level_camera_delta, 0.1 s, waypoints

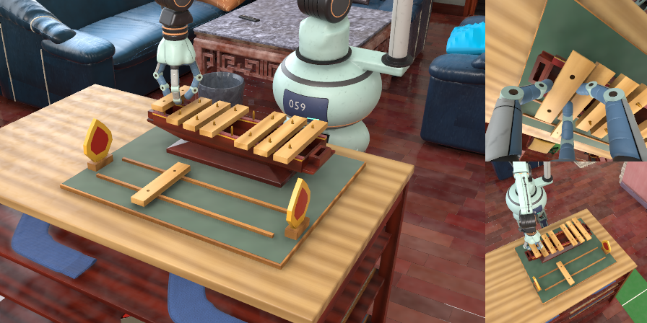R -154 572 1348, 0 100 1, 85 1 -52, 37, tips 0 -31 146, 19 14 144, -19 14 145. Base. Camera 711, 0 49 87, 100 -1 0

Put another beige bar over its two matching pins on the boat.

R499517499500500500486t500509497i498494499m503495498 B500500500
